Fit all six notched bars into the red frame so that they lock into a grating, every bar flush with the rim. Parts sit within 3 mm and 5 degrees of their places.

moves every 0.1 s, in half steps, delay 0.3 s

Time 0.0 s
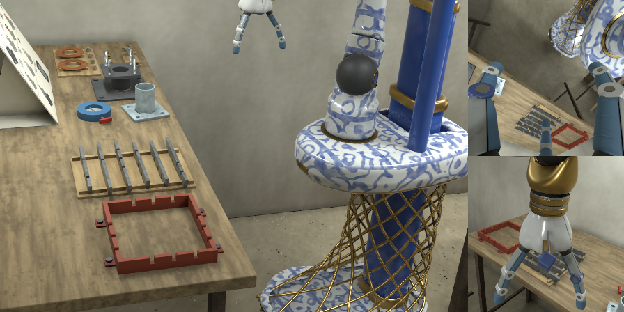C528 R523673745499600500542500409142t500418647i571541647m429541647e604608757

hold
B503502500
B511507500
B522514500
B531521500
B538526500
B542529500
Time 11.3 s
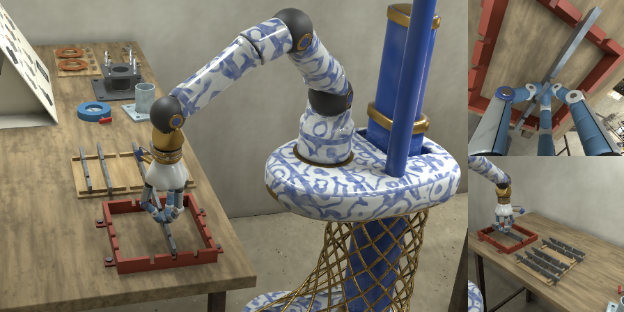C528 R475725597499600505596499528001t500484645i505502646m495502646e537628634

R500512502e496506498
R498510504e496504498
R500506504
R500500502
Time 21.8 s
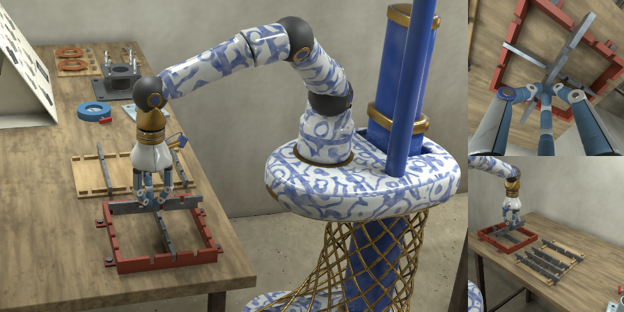C528 R466716599501600500529499404001t500486645i505503645m496503645e538631631

R500526502
R502524500
R500522500
R502514502
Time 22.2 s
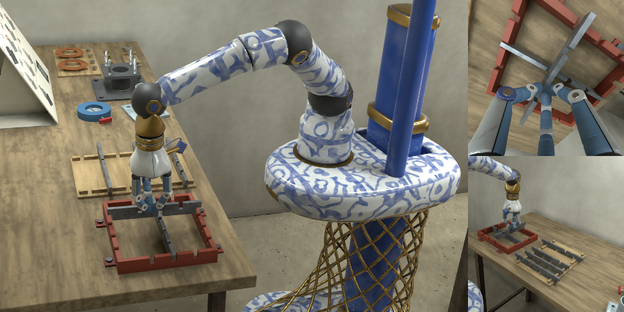C528 R466720599501600500528500404001t500486645i505503645m496503645e537633629

R504506502
R504506500
R502510500
R500514500
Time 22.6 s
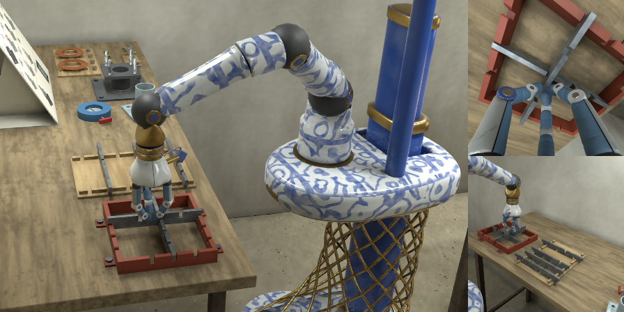C528 R466725599501600500528500404001t500486645i505503645m496503645e536634629

R498512500
R498506500
hold
hold
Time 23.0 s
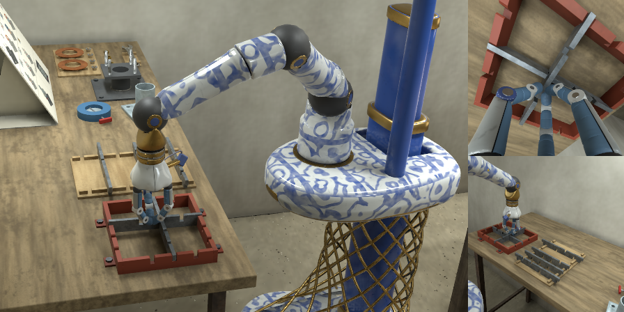C528 R466728599501600500528500404001t500486645i505503645m496503645e536635628

R500502500t500492499i503502501m496502501
Rt500488498
hold
R502500502t500491500i503501501
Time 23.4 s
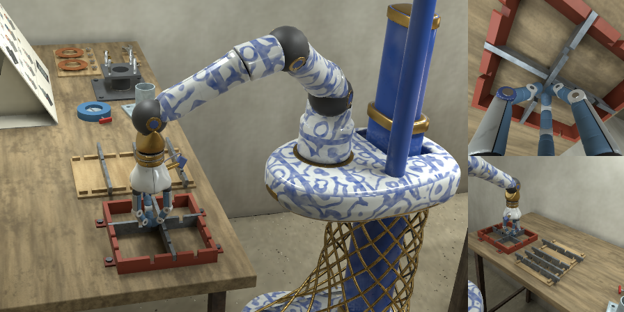C528 R466729599501600500528500404001t500486645i505503645m496503645e535636628

Rt500500501i505502502
Rt500504502i507502504
Ri510502504
Rt500503501i512502505
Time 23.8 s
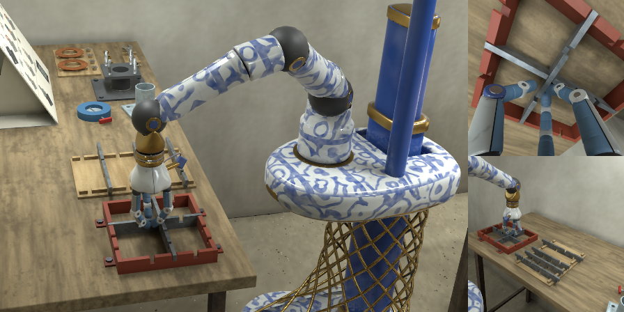C528 R466729599501600500528500404014t500473644i506505645m491505647e535636628

R502502500i513501504m500499500
Rt500501500i514501504
Ri514500504
Ri514500503
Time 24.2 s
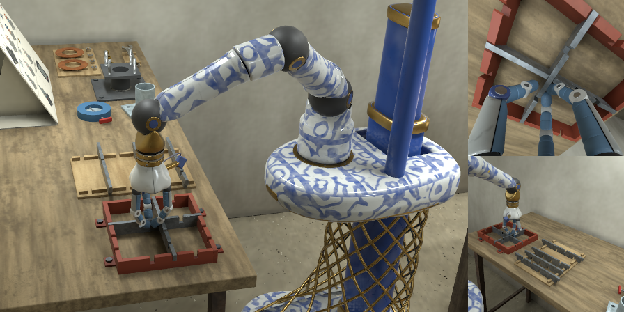C528 R466729599501600500528500404012t500478646i508505647m491505647e535636628

R504500500t500502501i509505499m491505500
R504490500t500499501i514508499m489506500
R504478498i516509500
R502466498t500499500i515508501
R502458502500502500500i510505502
R501458514500508500500i500500501e513482507
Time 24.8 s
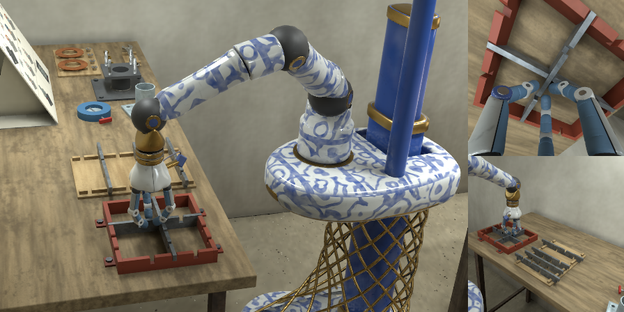C528 R466727599501600500528500404022t500478647i514509644m484509646e535635628

R503464530500518500500i496497501
R507474553500534500500i495497500
R511484577500548500500
R512492597500558500500i498499500
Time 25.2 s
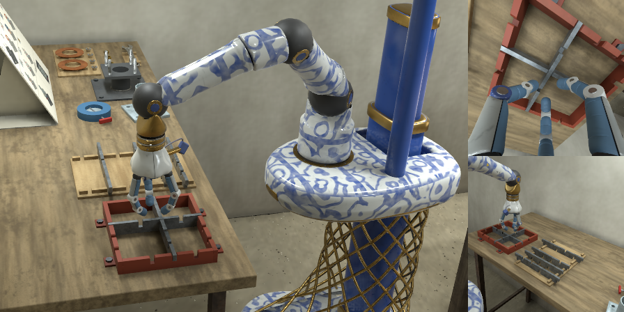C528 R467719601501600500524500403032t500478647i524514646m481511647e537632630

R513496608502564500500e522468526
R514498610502568500500e520474522
R515498610502568500500e516478521
R514502612502568500500e510480521
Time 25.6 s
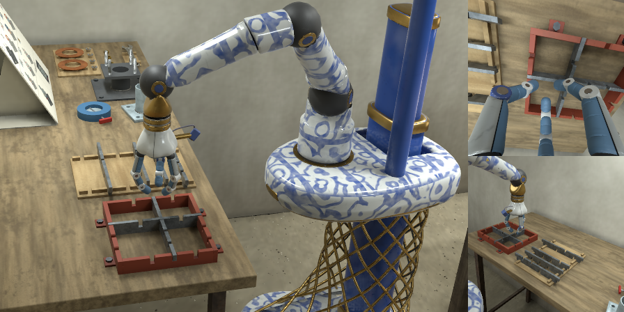C528 R468716618500600499487499401029t500478646i520511647m481511647e541625635

R514506612502568500500e504486518
R514510612502568500500e499490516
R515512608502566500500e491496511
R511514599502560500500e487500509
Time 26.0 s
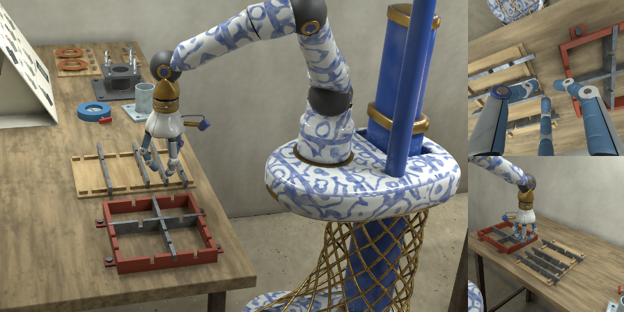C528 R471716642500600499440499420029t500478646i520511647m481511647e544619640

R512514589502554500500e483502507
R508510567502540500500e486504505
R506504543502526500500e490504501
R502502518502512500500
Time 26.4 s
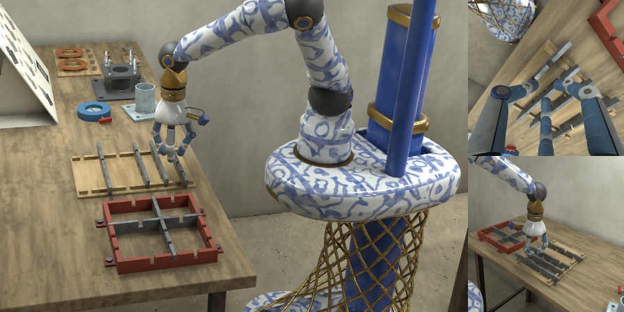C528 R473719664499600500410499456029t500478646i520511647m481511647e543618644

hold
hold
R500500500
R500502500
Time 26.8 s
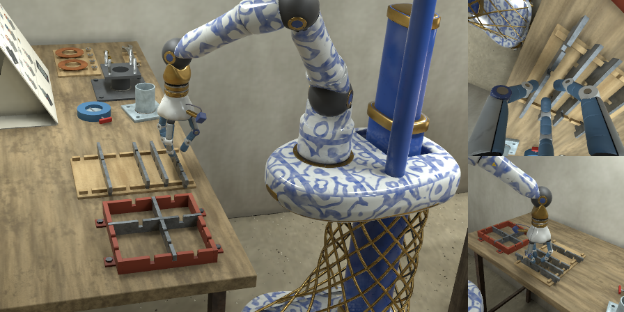C528 R474720672499600500404499472029t500478646i520511647m481511647e541618645

R500514500
R500526498
R498532498
R498530498
R500518500
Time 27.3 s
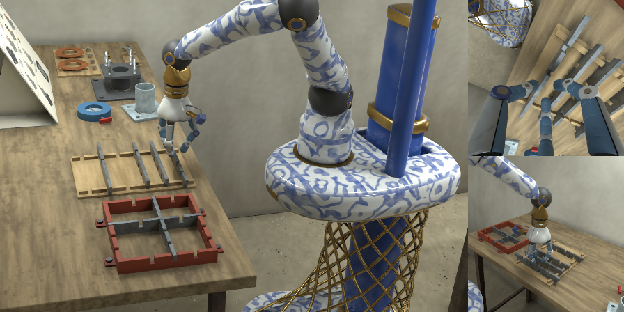C528 R474721672499600501404499471029t500478646i520511647m481511647e540619644

R500506500
hold
hold
Rt500505500i496498500m504498500
